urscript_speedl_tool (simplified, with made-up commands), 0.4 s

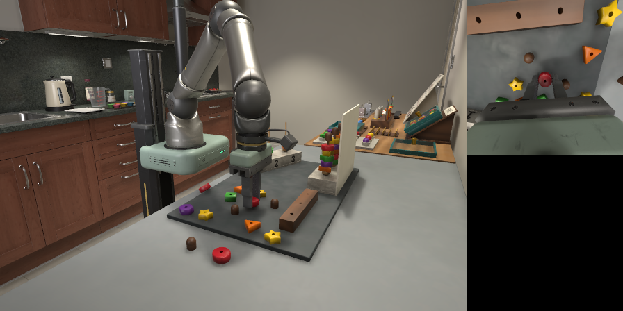R 36 282 611, 0 100 0, -51 0 -86, 27. Base. Camera 314, 0 28 96, 100 2 0

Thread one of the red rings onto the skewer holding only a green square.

speedl(in_tool([-0.042, -0.135, -0.133, 0.00, 0.00, 0.00]), a=5)
rq_move(198)
set_base([0.000, 0.000, 0.000])
